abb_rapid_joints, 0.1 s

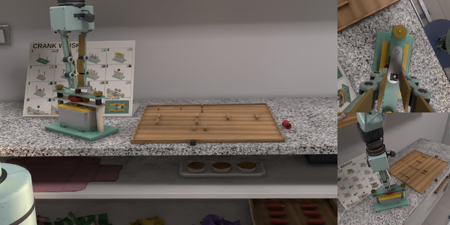R joints 56 15 124 -3 46 111, 316 -444 175, -7 4 -100, -26 96 6, 27. Torso joints 49. Base. Camera -1131 209 492, 79 -55 -27, -58 -81 -3
MoveAbsJ [55.8,14.7,123.8,-3.0,46.1,111.4], vmax, fine, tool0;
g_MoveTo 26.6;
Set_torso [48.8];
Set_base [0.0,0.0,0.0];

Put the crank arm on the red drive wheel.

MoveAbsJ [55.5,15.2,123.7,-3.5,46.1,112.1], vmax, fine, tool0;
g_MoveTo 0.0;
Set_base [0.1,-0.1,0.0];
